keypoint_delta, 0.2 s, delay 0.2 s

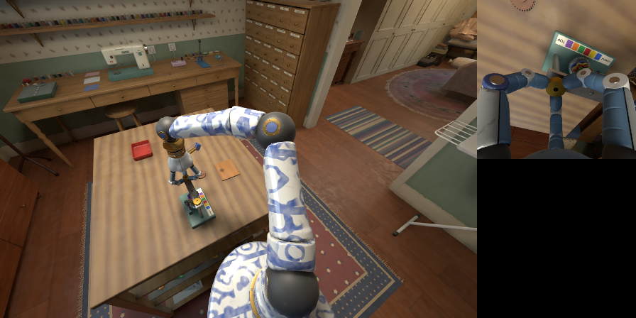R -212 583 453, 1 100 1, 38 0 -93, 21, tips 0 -20 132, 16 8 131, -16 8 131. Base. Camera 720, 0 72 70, 100 0 0

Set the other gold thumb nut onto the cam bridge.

R501500500522500488477500513t500508496i489494493m511493493 B500500500
